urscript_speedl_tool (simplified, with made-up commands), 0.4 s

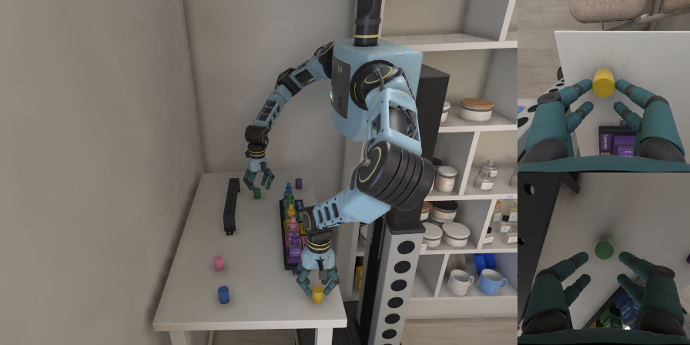R -26 680 1194, 0 100 0, 86 0 51, 40, tips 18 -28 131, 19 28 131, -19 28 131, -19 -28 131. L 128 706 690, 0 100 0, -100 0 2, 30, tips 19 23 131, 19 -23 131, -19 -23 131, -19 23 131. Base. Camera 741, -2 46 89, 100 4 0

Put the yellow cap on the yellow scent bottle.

right: speedl(in_tool([0.000, 0.000, 0.000, 0.00, 0.00, 0.00]), a=5)
right: rq_move(163)
right: set_thumb([0.000, 0.000, 0.000])
right: set_index([0.000, 0.000, 0.000])
right: set_middle([0.000, 0.000, 0.000])
right: set_ring([0.000, 0.000, 0.000])
left: speedl(in_tool([0.000, 0.001, 0.002, 0.00, 0.00, 0.00]), a=5)
left: rq_move(233)
left: set_thumb([0.000, -0.024, -0.006])
left: set_index([0.000, 0.038, -0.011])
left: set_middle([0.000, 0.036, -0.010])
left: set_ring([0.000, -0.035, -0.010])
set_base([0.000, 0.000, 0.000])
